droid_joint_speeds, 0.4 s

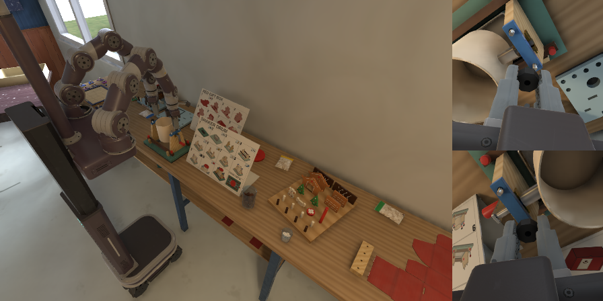R joints -22 49 11 92 0 28 -136, 460 -27 197, -1 0 -100, 38 93 -1, 22. L joints -5 37 21 96 0 26 143, 457 152 220, 0 0 -100, 67 74 -1, 22. Torso joints 919. Base. Camera -209 -1006 993, 57 49 -65, 66 -76 0

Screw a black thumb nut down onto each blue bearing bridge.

[-0.01, 0.00, 0.00, 0.00, -0.03, -0.01, 0.03, 1.00, 0.06, 0.15, 0.05, -0.09, -0.01, -0.11, 0.70, 1.00, 0.000, 0.000, 0.000, 0.000]
